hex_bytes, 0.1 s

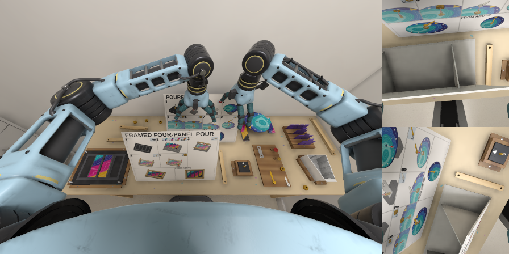R 179 408 335, 0 100 0, 31 0 -95, 112, tips 19 -75 126, 19 75 126, -19 75 126, -19 -75 126. L 19 408 315, 0 100 0, 100 0 -10, 112, tips 19 75 126, 19 -75 126, -19 -75 126, -19 75 126. Base. Head 0 57. Camera 728, 0 84 54, 100 0 0

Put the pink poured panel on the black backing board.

8058038008008008000008008008008008008008008008008008008007FF80680080080080000080080080080080080080080080080080080085E69D800800800
